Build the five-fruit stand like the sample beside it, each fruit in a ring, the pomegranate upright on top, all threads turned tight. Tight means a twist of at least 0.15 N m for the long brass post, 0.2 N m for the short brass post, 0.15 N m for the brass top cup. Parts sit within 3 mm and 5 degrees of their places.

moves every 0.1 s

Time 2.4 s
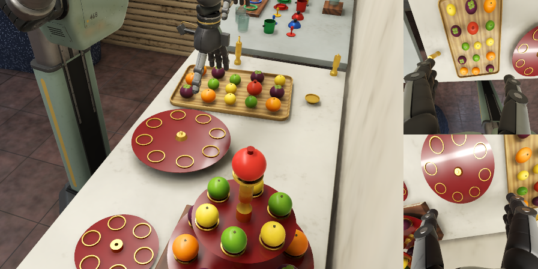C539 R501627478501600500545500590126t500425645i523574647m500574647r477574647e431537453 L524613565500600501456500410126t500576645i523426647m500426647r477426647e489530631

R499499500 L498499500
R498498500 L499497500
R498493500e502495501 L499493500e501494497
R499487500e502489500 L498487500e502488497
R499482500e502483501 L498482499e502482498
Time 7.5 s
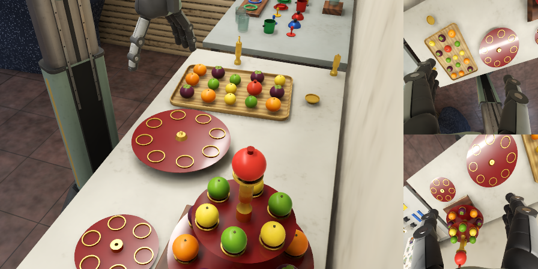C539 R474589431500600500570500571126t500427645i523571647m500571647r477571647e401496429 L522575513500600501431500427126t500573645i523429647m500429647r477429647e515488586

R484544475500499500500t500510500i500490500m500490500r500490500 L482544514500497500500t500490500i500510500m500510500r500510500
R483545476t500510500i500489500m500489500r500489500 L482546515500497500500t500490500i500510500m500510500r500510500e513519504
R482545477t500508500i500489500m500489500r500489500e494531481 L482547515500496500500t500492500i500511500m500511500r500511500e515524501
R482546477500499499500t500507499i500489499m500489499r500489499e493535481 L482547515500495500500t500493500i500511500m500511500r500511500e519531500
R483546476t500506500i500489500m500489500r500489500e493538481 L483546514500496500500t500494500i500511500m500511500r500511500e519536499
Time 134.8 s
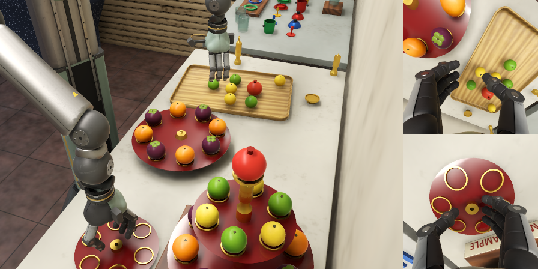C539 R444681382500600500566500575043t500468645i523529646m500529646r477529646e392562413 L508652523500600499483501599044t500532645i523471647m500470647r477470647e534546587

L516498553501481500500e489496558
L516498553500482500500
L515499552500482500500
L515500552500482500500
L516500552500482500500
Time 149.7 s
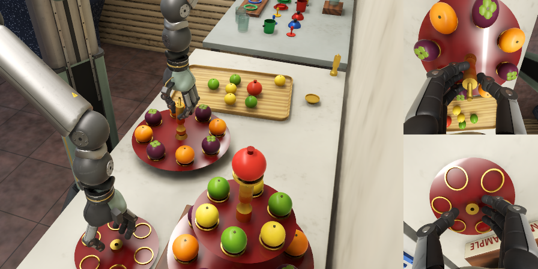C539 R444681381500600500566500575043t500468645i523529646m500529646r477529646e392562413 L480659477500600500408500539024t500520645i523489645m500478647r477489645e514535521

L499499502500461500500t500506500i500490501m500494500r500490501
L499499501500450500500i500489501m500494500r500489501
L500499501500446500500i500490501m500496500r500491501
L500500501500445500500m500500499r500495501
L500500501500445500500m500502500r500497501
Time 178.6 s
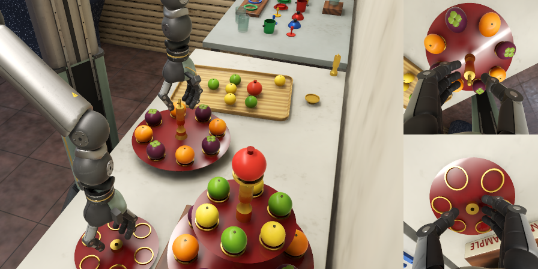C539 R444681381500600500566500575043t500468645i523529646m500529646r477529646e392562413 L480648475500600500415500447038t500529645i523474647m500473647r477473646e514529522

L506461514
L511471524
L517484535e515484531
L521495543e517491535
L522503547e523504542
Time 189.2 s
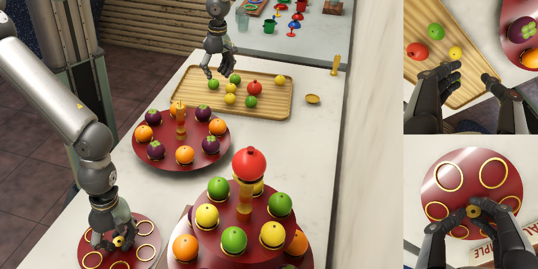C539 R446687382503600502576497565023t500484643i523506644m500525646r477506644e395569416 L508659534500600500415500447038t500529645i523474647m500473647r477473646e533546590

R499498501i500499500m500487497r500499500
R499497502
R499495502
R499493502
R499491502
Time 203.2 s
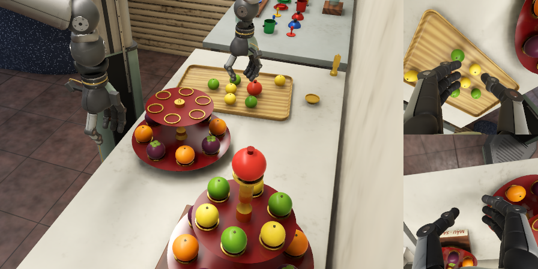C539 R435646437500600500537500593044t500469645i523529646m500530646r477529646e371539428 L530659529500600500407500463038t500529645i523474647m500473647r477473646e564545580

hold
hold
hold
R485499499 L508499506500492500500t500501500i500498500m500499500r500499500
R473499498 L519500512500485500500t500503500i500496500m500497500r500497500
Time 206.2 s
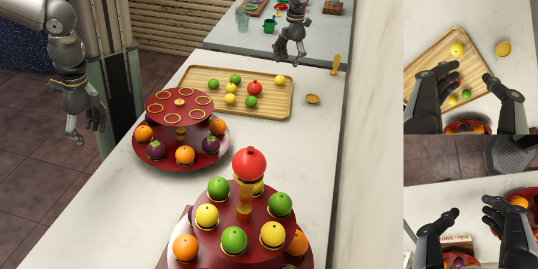C539 R423646436500600500537500593044t500469645i523529646m500530646r477529646e358539430 L576658557500600500564500423044t500532645i523470647m500470647r477470647e557547617

L512498508499481500500
L512499508500481500500
L512499509500481500500
L512499509500481500500
L512499508500481500500
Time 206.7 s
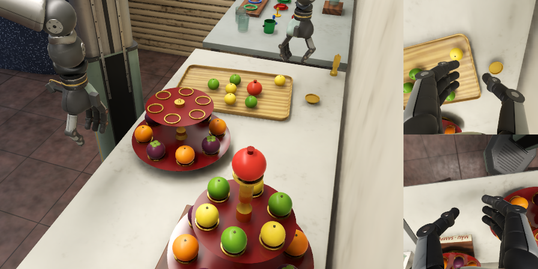C539 R423646436500600500537500593044t500469645i523529646m500530646r477529646e358539430 L583658562500600500587500451044t500532645i523470647m500470647r477470647e556547619

L512499508500481500500
L512499508500481500500
L512499508500482500500
L512499509500481500500
L512499509500481500500
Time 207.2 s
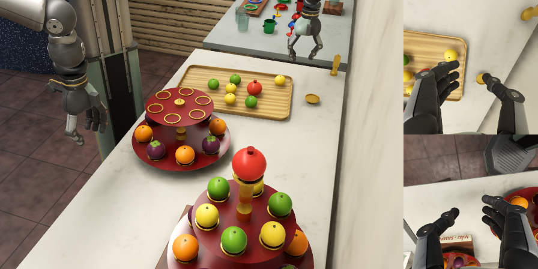C539 R423646436500600500537500593044t500469645i523529646m500530646r477529646e358539430 L589658566500600500598500481044t500532645i523470647m500470647r477470647e556547620

L512499508500481500500
L512499508500481500500
L512499509500481500500
L512500509500481500500
L512500508500482500500
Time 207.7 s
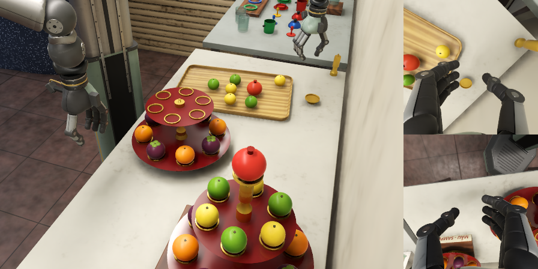C539 R423646436500600500537500593044t500469645i523529646m500530646r477529646e358539430 L597658571500600500598500521044t500532645i523470647m500470647r477470647e556547619

L513499508500482500500e503498495
L513499509500481500500e502498495
L514499509500481499500e503500495
L513501509500481500500
L513500509500481500500
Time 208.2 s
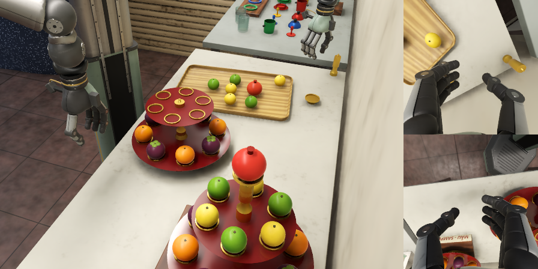C539 R423646436500600500537500593044t500469645i523529646m500530646r477529646e358539430 L605659575500600500586500551044t500532645i523470647m500470647r477470647e557547617

L513501510500481500500
L514500510500481500500
L515500509500481500500
L514501509500482500500
L515502510500481500500
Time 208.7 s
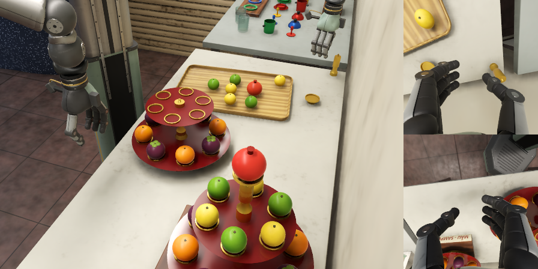C539 R423646436500600500537500593044t500469645i523529646m500530646r477529646e358539430 L614660581500600500559500580044t500532645i523470647m500470647r477470647e558549614

L516502511500481500500
L516501511500481500500
L517501512500481500500
L518502512500482500500
L519503513500482500500
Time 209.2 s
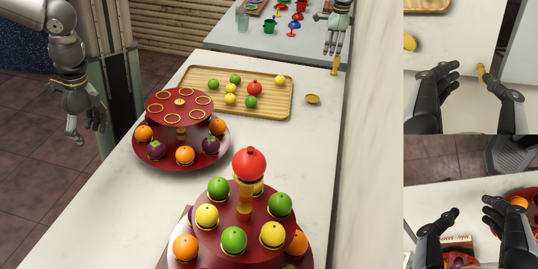C539 R423646436500600500537500593044t500469645i523529646m500530646r477529646e358539430 L624661587499600500527501596044t500532645i523470647m500470647r477470647e561552606

L519504513500483500500
L515503511501488500500
L511502508501493499500
L508501506500497499500
L506500505e501508483
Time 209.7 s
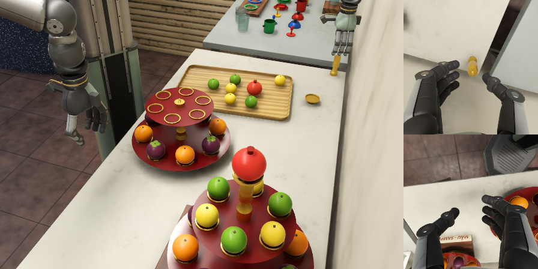C539 R423646436500600500537500593044t500469645i523529646m500530646r477529646e358539430 L632663592500600500511500599044t500532645i523470647m500470647r477470647e562559594

Le500505489
L500498501
L498499501
hold
hold
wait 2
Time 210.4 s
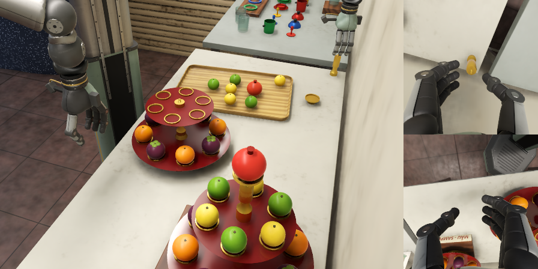C539 R423646436500600500537500593044t500469645i523529646m500530646r477529646e358539430 L633663592500600500512500599044t500532645i523470647m500470647r477470647e562560592

R498500499 L497497500
hold
hold
hold
L500507503496500500500
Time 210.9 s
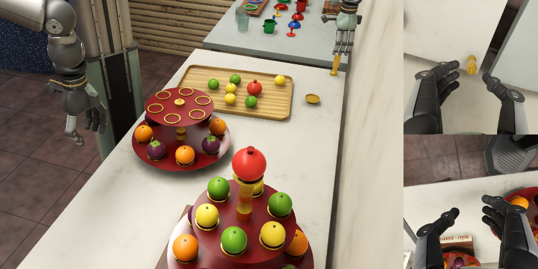C539 R423647435500600500537500593044t500469645i523529646m500530646r477529646e358539430 L633663592500600500512500599044t500532645i523470647m500470647r477470647e562559593

L502515505493499501500
L501521505495499501500
L500523502498500500500
L499520501
L498513500
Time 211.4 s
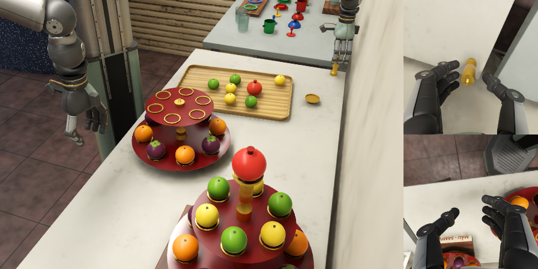C539 R423647435500600500537500593044t500469645i523529646m500530646r477529646e358539430 L634675594499600493511507599044t500532645i523470647m500470647r477470647e558574587

L497506500
hold
hold
Lt500498500i500502500m500502500r500502500
Lt500495500i500506500m500506500r500505500
Lt500491500i500509500m500509500r500508500
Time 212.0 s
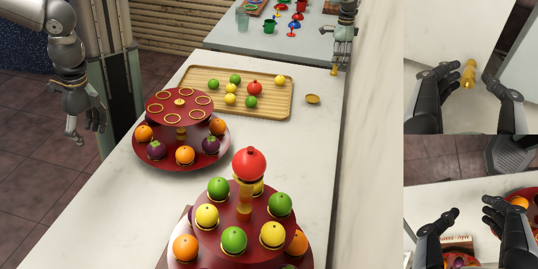C539 R423647435500600500537500593044t500469645i523529646m500530646r477529646e358539430 L634676594499600493511507599039t500529645i523473647m500473647r477473647e558575587

Lt500489500i500511500m500511500r500511500
Lt500488500i500511500m500511500r500512500
Lt500499499i500500499m500501499r500500499
Lt500498498i500499499m500500499r500498499
Lt500496497i500499499m500502498r500498499
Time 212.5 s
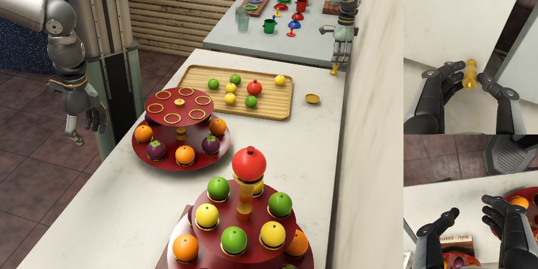C539 R423647435500600500537500593044t500469645i523529646m500530646r477529646e358539430 L634676593499600493511507599024t500521644i523481646m500479647r477480646e558575587

Lt500494497i500502499r500501499
Lt500492498i500505499m500506498r500504499
hold
Lm500507499r500503500
Li500502500m500509498r500503500
L498496500i500502500
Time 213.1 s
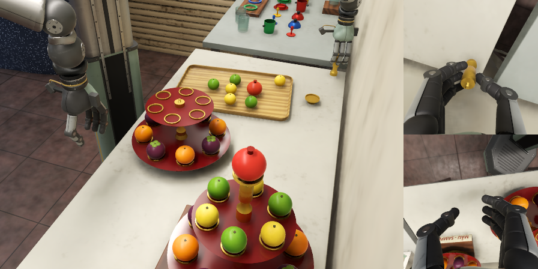C539 R423647435500600500537500593044t500469645i523529646m500530646r477529646e358539430 L634676594499600493511507599021t500517643i523485645m500479647r477483645e558575587

L497485499t500495499i500502500m500510497r500502500
L494474497t500494498m500510497r500502500
L486474492t500493498i500502500e510461527
L479475487m500510497
L477474485500501500500r500501500
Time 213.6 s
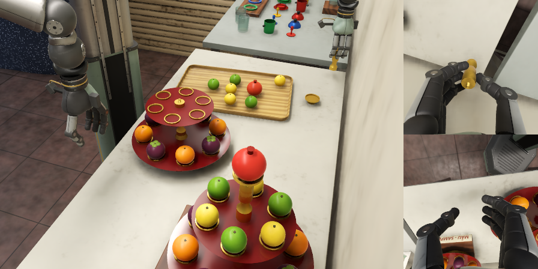C539 R423647435500600500537500593044t500469645i523529646m500530646r477529646e358539430 L629667591499600493511507599020t500517644i523488645m500479647r477486645e561560599

L472476481t500493498m500511497
L466477474500501500500i500501500r500501500
L461478470
L459479469
L458480470
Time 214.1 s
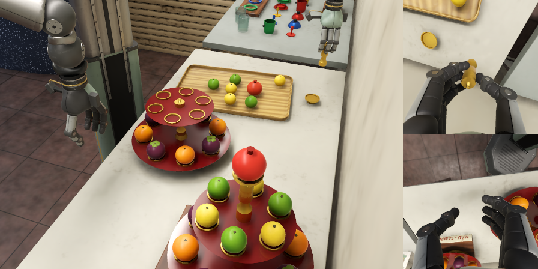C539 R423647435500600500537500593044t500469645i523529646m500530646r477529646e358539430 L614657579500600494511506599020t500517644i523489645m500479647r477487645e556549618

L458481470499501501500
L457483470
L458484471
L458484470500501500500
L458485470
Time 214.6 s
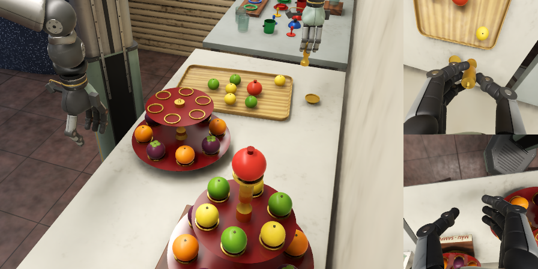C539 R423647436500600500537500593044t500469645i523529646m500530646r477529646e358539430 L592648562500600493512507599020t500517644i523489645m500479647r477487645e554546623

L458485469
L456485469
L457486470
L457487470e510501480
L457487469500501501500e511500474
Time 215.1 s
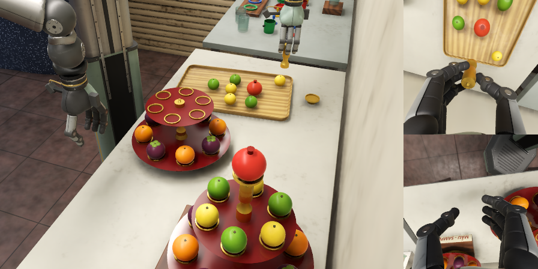C539 R423647435500600500537500593044t500469645i523529646m500530646r477529646e358539430 L567640543500600493513507599020t500517644i523489645m500479647r477487645e557547618

L458486469
L457488470
L457488469
R499499501 L457488469e511494455
L456488469500501500500e510485451
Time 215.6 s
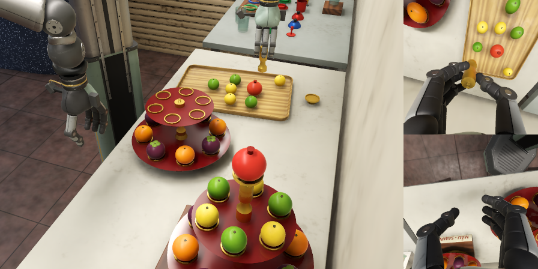C539 R423647435500600500537500593044t500469645i523529646m500530646r477529646e358539430 L544634526499600493514507599020t500517644i523489645m500479647r477487645e563547599

Re501500500 L458489470e506480448
L456489469t500492498i500501500m500512497r500501500e502476444
Re503498499 L457490470e497472442
L457490470e491471439
L458490470t500492497i500501500m500514496r500501500e488478443
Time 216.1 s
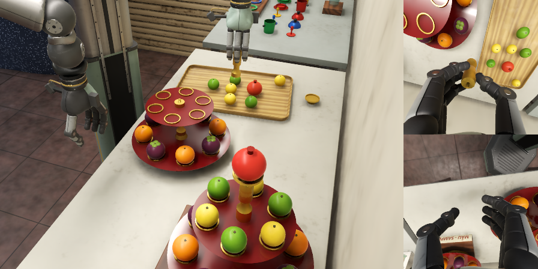C539 R423647435500600500537500593044t500469645i523529646m500530646r477529646e358538430 L524630510500600493514507599020t500517644i523490645m500479648r477488645e563533569

L457491470500501501500e484488444
L456491469e481492446
L456492469e475488446
L457493470e472485450
L458494470m500513496e470490454
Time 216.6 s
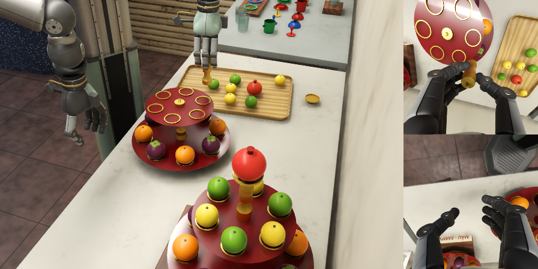C539 R423647435500600500537500593044t500469645i523529646m500530646r477529646e359538430 L500626493499600493515507599020t500517645i523490645m500479648r477489645e551526539

L460496471t500493498e468499457
L461499473e468502461
L470501479
L480503487
L491502495t500493497i500499500m500512496
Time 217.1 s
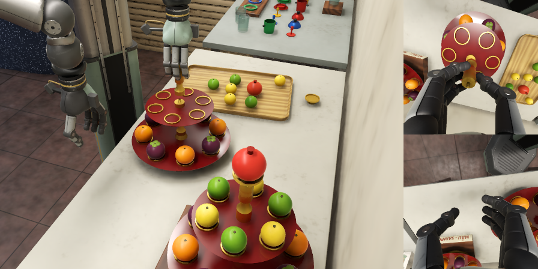C539 R422647435500600500537499593044t500469645i523529646m500530646r477529646e358539430 L480626477499600493515507599020t500517645i523490645m500480648r477489645e537526521

L497500500m500511496r500499500
Lt500494497
Lt500494498m500512496
hold
Lt500491497i500501500m500513496r500501500
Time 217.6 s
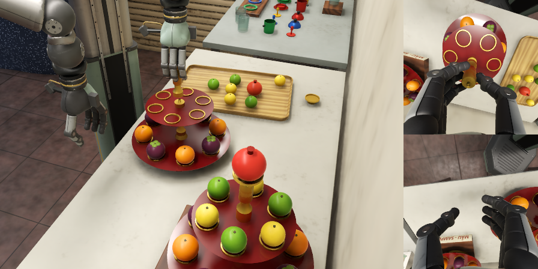C539 R423647435500600500537500593044t500469645i523529646m500530646r477529646e358539430 L479626477499600493515507599020t500518645i523489645m500480648r477488645e536526520

L501499502
L503500502
hold
hold
L500498502t500493497m500512496
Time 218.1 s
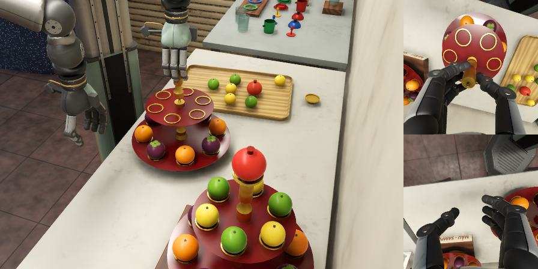C539 R423647435500600500537500593044t500469645i523529646m500530646r477529646e358539430 L480627477499600493515507599020t500517645i523490645m500480648r477489645e536527521

L500498502
Lt500493498i500499500
L501500502r500499500
L501502502
L501503502
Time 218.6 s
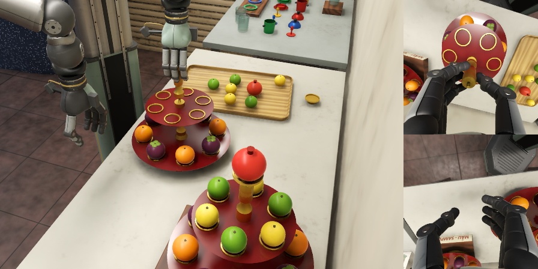C539 R422647435500600500537500593044t500469645i523529646m500530646r477529646e358539430 L480627477499600493515507599020t500517645i523490645m500480648r477488645e537527521

L501504501
L500504501
L500503502
L500503503
L500504502
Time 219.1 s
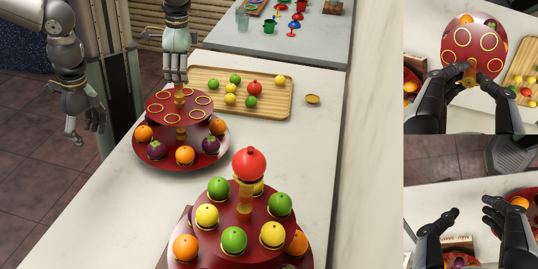C539 R423647435500600500537500593044t500469645i523529646m500530646r477529646e358539430 L480630477499600493515507599020t500517645i523489645m500480648r477488645e537529520

L500504502t500493497
L500503502
L500502502
hold
Lt500493498i500501500m500514496r500501500
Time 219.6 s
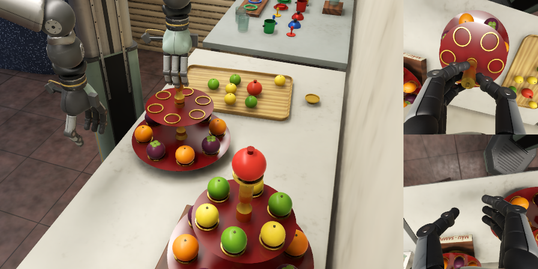C539 R423647435500600500537500593044t500469645i523529646m500530646r477529646e358539430 L480632477499600493515507599020t500517644i523489645m500479648r477488645e537530520

L500499502t500492498
hold
L500499502t500492497m500514495
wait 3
L499500502504500499500t500494498m500512496
L498500502507502499500i500499500
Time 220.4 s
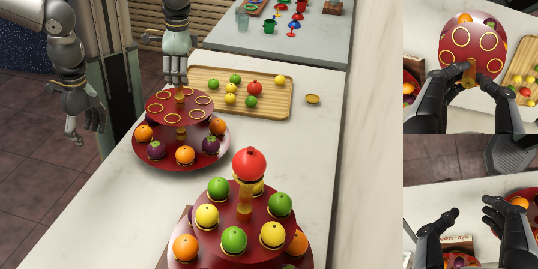C539 R423647435500600500537500593044t500469645i523529646m500530646r477529646e358539430 L480631477500600496515504599020t500516645i523490645m500479648r477489645e536530519

L498500502506513499500t500495498r500499500
L499500503503526499500
L499500503501540500500
L499500503500551500500t500493497i500501500m500513496r500501500e496488499
L500500503500556500500t500492497m500514496
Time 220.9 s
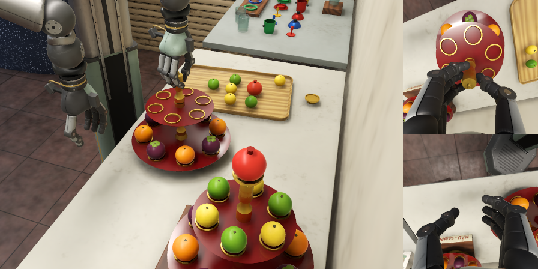C539 R423647435500600500537500593044t500469645i523529646m500530646r477529646e358539430 L480631477501600500573500568020t500517645i523490645m500480647r477488645e532526517

L499500502500556500500t500491497
L499500502501556500500e493487498
L499500502501557500500m500513496
L499500502500556500500t500491497e490487497
L498500502500556500500
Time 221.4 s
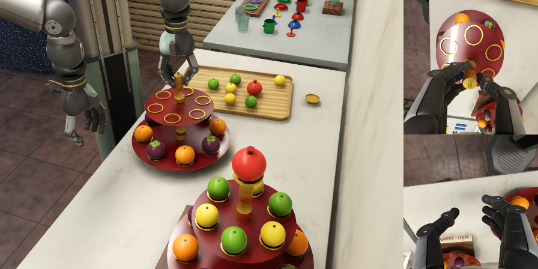C539 R423647435500600500537500593044t500469645i523529646m500530646r477529646e358539430 L480632476501600500598499483020t500518645i523490645m500481647r477489645e529519516

L498500502500557500500t500491497m500512497
L498500502501556500500t500491497m500511497r500499500e489488497
L498500502501557500500i500499500
L497501502500557500500t500491497m500510497e488487497
L497501503500556501500
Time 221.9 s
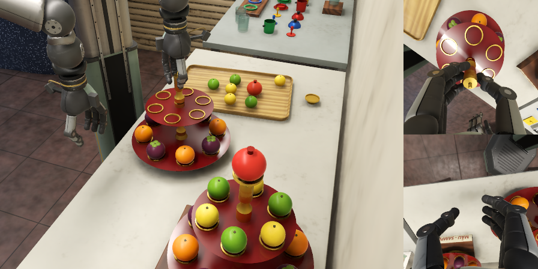C539 R423647435500600500537500593044t500469645i523529646m500530646r477529646e358539430 L480631476501600500524500403020t500518645i523490645m500481648r477488645e523512515

L497500503500556501500e487487498
L497501503500557500500
L496501504500557500500
L496501504501556501500e492495498
L497501504501556501500t500491497i500501500m500511497r500501500e495498498
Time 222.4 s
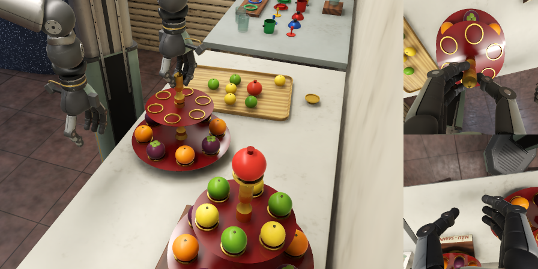C539 R422647435500600500537500593044t500469645i523529646m500530646r477529646e358539430 L479632476500600501428501430019t500517645i523490645m500480648r477488645e517505515

L499500504500556500500e499501499
L499500503499557500500e500501499
L499500502500555501500t500493498e501502499
L499500502500555501500t500495498m500511497r500499501e499501499
L499500502500556501500i500501500
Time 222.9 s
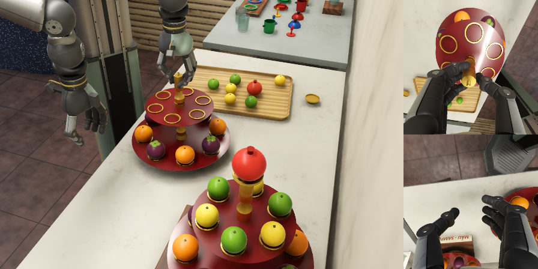C539 R423647435500600500537500593044t500469645i523529646m500530646r477529646e359538430 L480632477501600500404501527019t500516645i523489645m500479648r477489645e516505515

L498501502500554501500t500497499i500499500m500508498r500499500
L497501502500546501500t500499500i500500499m500503500r500500499
L497501502500534501500t500501500i500499500m500501500
L497501501500519501500m500501500
L498500501500505501500t500502500m500502499r500499500
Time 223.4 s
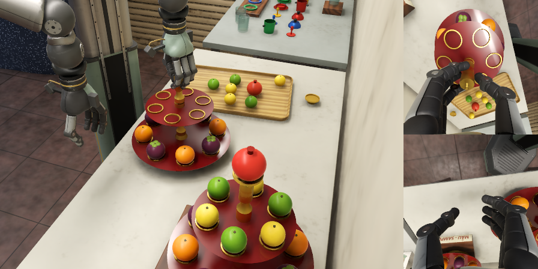C539 R423647435500600500537500593044t500469645i523529646m500530646r477529646e358538430 L479632477501600500437500577023t500516645i523489645m500475649r477488645e512501514

L499499502500490500500t500502500i500498500m500502499r500498500
L499499502500476500500t500504500i500496500m500500499r500496500
L499499502500461500500t500507500i500491501m500498498r500492501
L500499501500450500500t500508500i500489501m500498497r500490501e511511500
L500499500499446500500i500491501r500491501
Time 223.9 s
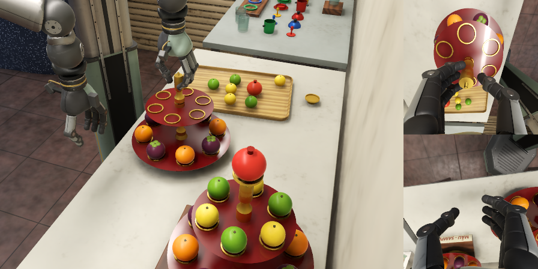C539 R423647435500600500537500593044t500469645i523529646m500530646r477529646e359538430 L479632477500600500403500524033t500523645i523480646m500473647r477480645e516504514

L500499500499445500500m500500498r500494501
L501499500500446500500i500497500m500501500
L501500500500445500500m500503501
L501499500500444500500t500501500i500499500e509513500
L501499500500444500500
